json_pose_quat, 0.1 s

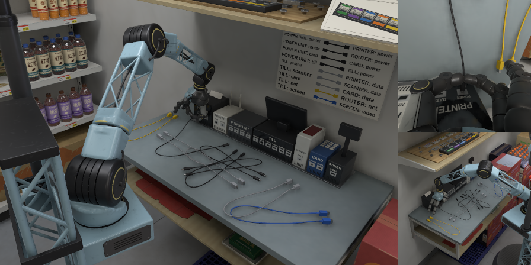R 701 539 46, -6 21 -98, -28 93 22, 0, tips 0 -13 159, 30 95 176, 0 7 161, -30 95 176. Base. Camera -126 -818 851, 47 73 -49, 85 -53 2
{"arm": {"position": [0.701, 0.539, 0.046], "rotation": [0.015, 0.147, -0.983, -0.110], "gripper": 0.000, "thumb": [0.000, -0.013, 0.159], "index": [0.030, 0.095, 0.176], "middle": [0.000, 0.007, 0.161], "ring": [-0.030, 0.095, 0.176]}, "base": [0.000, 0.000, 0.000]}

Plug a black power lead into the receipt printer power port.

{"arm": {"position": [0.702, 0.540, 0.051], "rotation": [0.021, 0.146, -0.987, -0.070], "thumb": [0.000, -0.007, 0.155], "middle": [0.000, -0.003, 0.154]}}
